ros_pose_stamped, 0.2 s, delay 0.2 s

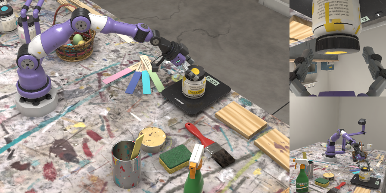R 564 79 116, 69 10 -72, -14 99 0, 82. Camera 461 -1284 1173, -4 75 -66, 100 6 0
pose: {position: {x: 0.5640, y: 0.0788, z: 0.1162}, orientation: {x: -0.067, y: 0.925, z: 0.026, w: 0.374}}
gripper: {position: 0.0820}

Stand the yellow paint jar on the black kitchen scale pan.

pose: {position: {x: 0.5487, y: 0.0760, z: 0.1652}, orientation: {x: -0.067, y: 0.925, z: 0.026, w: 0.374}}
